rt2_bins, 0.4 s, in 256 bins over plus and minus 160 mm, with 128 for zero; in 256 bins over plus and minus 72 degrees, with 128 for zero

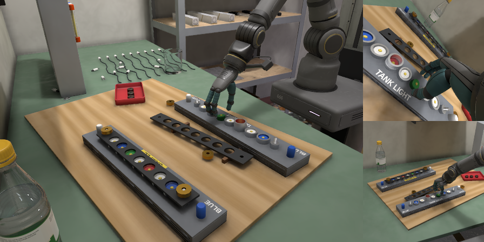R 509 67 68, 0 0 -100, 99 16 0, 41, tips 13 12 105, 18 66 105, 3 66 105. Base. Camera 911 654 411, -38 -80 -47, -90 44 -3

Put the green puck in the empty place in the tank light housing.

0 129 128 116 128 127 127 157 128 132 128 128 124 128 128 124 128 128 128 128
